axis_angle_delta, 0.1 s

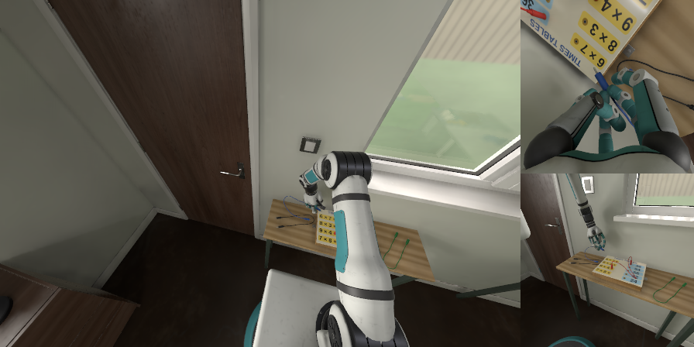R 625 28 124, 2 -36 -93, 32 88 -34, 13, tips 0 28 100, 23 -8 147, 8 1 142, -8 2 142, -23 -8 147. Base. Camera 20 208 1016, 65 17 -74, 25 -97 0

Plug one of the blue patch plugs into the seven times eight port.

position: -1.1 -1.0 0.8; rotation: 0.55 -0.34 -0.77 9.1; gripper: 0.0; thumb: 0.0 0.0 0.0; index: 0.0 0.0 0.0; middle: -1.0 -0.2 -0.5; ring: 1.0 -0.2 -0.5; little: 0.0 0.1 0.0
base: 0.0 0.0 0.0
